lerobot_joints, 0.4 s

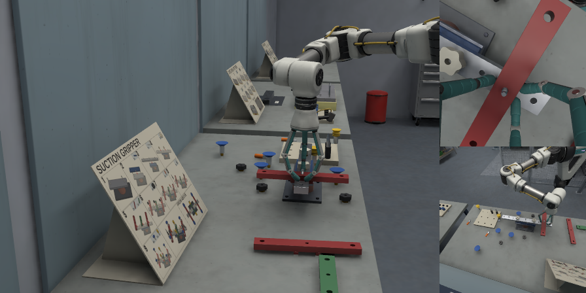R joints 77 75 -88 117 -100 84 159, 381 -322 112, -1 -4 -100, 45 89 -4, 32, tips 0 -36 199, 11 11 197, -11 12 197. Torso joints 453. Base. Camera 969 981 603, -25 -93 -27, -97 26 0
{"j1.pos": 76.6, "j2.pos": 75.5, "j3.pos": -87.9, "j4.pos": 117.3, "j5.pos": -99.9, "j6.pos": 83.9, "j7.pos": 159.1, "grip.pos": 19, "thumb_x.pos": 0.0, "thumb_y.pos": -35.6, "thumb_z.pos": 199.4, "index_x.pos": 11.5, "index_y.pos": 11.5, "index_z.pos": 196.6, "middle_x.pos": -11.1, "middle_y.pos": 11.6, "middle_z.pos": 197.1, "t1.pos": 452.6, "forward.pos": 0.0, "left.pos": 0.0, "turn_left.pos": 0.0}

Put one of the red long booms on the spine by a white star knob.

{"j1.pos": 76.8, "j2.pos": 75.5, "j3.pos": -87.8, "j4.pos": 117.4, "j5.pos": -99.8, "j6.pos": 84.1, "j7.pos": 159.1, "grip.pos": 43, "thumb_x.pos": 0.0, "thumb_y.pos": -45.1, "thumb_z.pos": 199.4, "index_x.pos": 37.0, "index_y.pos": 21.6, "index_z.pos": 198.9, "middle_x.pos": -38.6, "middle_y.pos": 22.0, "middle_z.pos": 198.4, "t1.pos": 452.7, "forward.pos": 0.1, "left.pos": 0.1, "turn_left.pos": 0.0}
